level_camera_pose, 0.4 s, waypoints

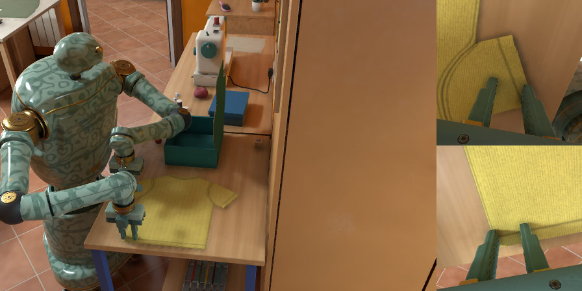R -286 1009 938, -1 100 0, 99 1 -13, 27. L -326 1009 1177, 0 100 0, -99 0 13, 30. Base. Camera 1026, 0 58 82, 100 0 0
R428752485499600500599501487027 L419752544500600500401500513030 B500500500

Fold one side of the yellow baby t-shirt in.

R428753485 L419753544500600500401500513028
